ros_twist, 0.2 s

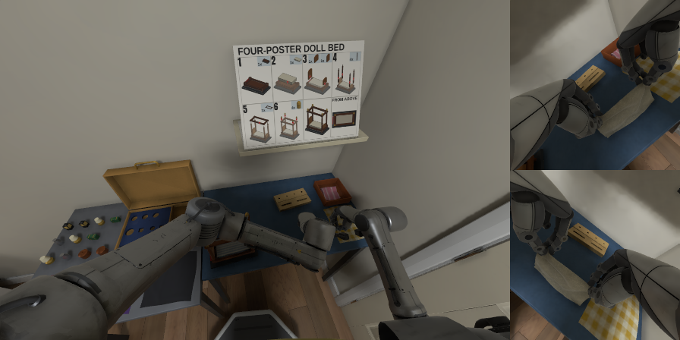R 462 -384 81, -8 7 -99, 96 27 -6, 0, tips 18 48 131, 26 61 134, 6 58 133, -11 46 60. L 447 -251 82, -6 -7 -100, -100 4 5, 0, tips 18 -47 132, 25 -60 135, 6 -57 134, -11 -47 60. Base. Head -4 45. Camera 136 -9 784, 70 -5 -71, -7 -100 0

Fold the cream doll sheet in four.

right_twist: {linear: {x: 0.038, y: 0.005, z: -0.015}, angular: {x: -0.04, y: 0.07, z: 0.00}}
right_gripper: {position: 0.000}
right_thumb: {thumb_x: 0.000, thumb_y: 0.000, thumb_z: 0.000}
right_index: {index_x: 0.000, index_y: 0.000, index_z: 0.000}
right_middle: {middle_x: 0.000, middle_y: 0.000, middle_z: 0.000}
right_ring: {ring_x: 0.000, ring_y: 0.000, ring_z: 0.000}
left_twist: {linear: {x: 0.041, y: 0.004, z: -0.014}, angular: {x: -0.03, y: 0.07, z: 0.00}}
left_gripper: {position: 0.000}
left_thumb: {thumb_x: 0.000, thumb_y: 0.000, thumb_z: 0.000}
left_index: {index_x: 0.000, index_y: 0.000, index_z: 0.000}
left_middle: {middle_x: 0.000, middle_y: 0.000, middle_z: 0.000}
left_ring: {ring_x: 0.000, ring_y: 0.000, ring_z: 0.000}
cmd_vel: {linear: {x: 0.000, y: 0.000}, angular: {z: 0.00}}
head: {pan: 0.00, tilt: 0.00}
